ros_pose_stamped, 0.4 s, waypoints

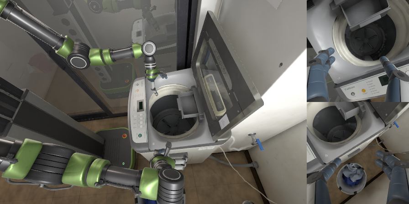R 625 -230 977, 35 38 -86, 87 -48 15, 83, tips 0 -50 146, 12 50 147, -12 50 147. L 606 186 951, 27 -3 -96, -48 -87 -11, 110, tips 0 63 147, 12 -64 148, -12 -64 148. Camera 629 -349 1631, -9 52 -85, 99 -7 -15
right_pose: {position: {x: 0.6249, y: -0.2305, z: 0.9766}, orientation: {x: -0.819, y: -0.507, z: -0.259, w: 0.071}}
right_gripper: {position: 0.0828}
right_thumb: {thumb_x: 0.0000, thumb_y: -0.0498, thumb_z: 0.1458}
right_index: {index_x: 0.0115, index_y: 0.0502, index_z: 0.1469}
right_middle: {middle_x: -0.0115, middle_y: 0.0502, middle_z: 0.1469}
left_pose: {position: {x: 0.6060, y: 0.1859, z: 0.9512}, orientation: {x: -0.958, y: 0.252, z: -0.136, w: 0.021}}
left_gripper: {position: 0.1098}
left_thumb: {thumb_x: 0.0000, thumb_y: 0.0632, thumb_z: 0.1469}
left_index: {index_x: 0.0115, index_y: -0.0638, index_z: 0.1480}
left_middle: {middle_x: -0.0115, middle_y: -0.0638, middle_z: 0.1480}

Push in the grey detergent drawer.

right_pose: {position: {x: 0.6569, y: -0.2348, z: 1.0115}, orientation: {x: -0.794, y: -0.428, z: -0.414, w: 0.123}}
right_gripper: {position: 0.0557}
right_thumb: {thumb_x: 0.0000, thumb_y: -0.0371, thumb_z: 0.1448}
right_index: {index_x: 0.0115, index_y: 0.0402, index_z: 0.1464}
right_middle: {middle_x: -0.0115, middle_y: 0.0402, middle_z: 0.1464}
left_pose: {position: {x: 0.6332, y: 0.1449, z: 0.9607}, orientation: {x: -0.972, y: 0.117, z: -0.205, w: 0.014}}
left_gripper: {position: 0.1179}
left_thumb: {thumb_x: 0.0000, thumb_y: 0.0677, thumb_z: 0.1456}
left_index: {index_x: 0.0115, index_y: -0.0673, index_z: 0.1467}
left_middle: {middle_x: -0.0115, middle_y: -0.0673, middle_z: 0.1467}
